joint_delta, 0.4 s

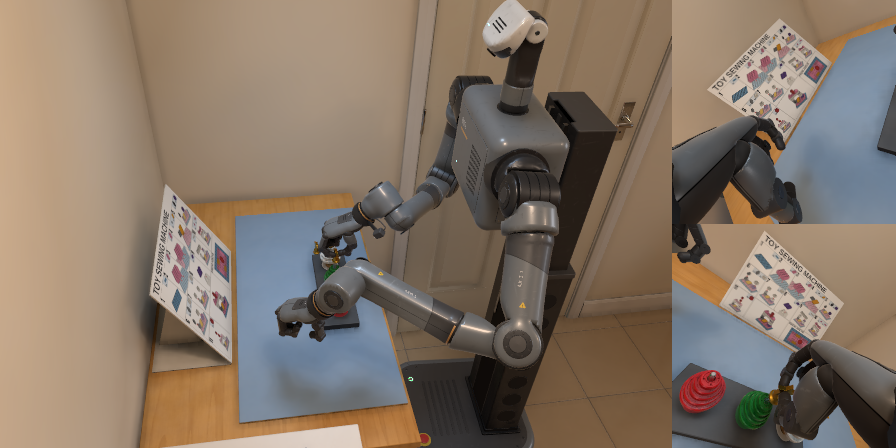R joints 2 12 -53 117 -28 -89 60, 436 -25 141, 7 -2 -100, 99 -15 7, 0, tips 17 34 108, 24 52 109, 6 45 65, -13 42 58. L joints 6 49 -19 117 42 -63 10, 537 248 151, 0 0 -100, -90 44 0, 29, tips 17 -15 108, 27 -77 109, 6 -44 74, -13 -40 67. Torso joints 757. Base. Camera 541 1135 1181, -7 -78 -63, -100 8 2

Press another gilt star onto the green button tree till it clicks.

R508496489478478496508501t504519490i499483488m500500499r500501500 L500500500501499500500501t500500500i500501500m500500500r500500499
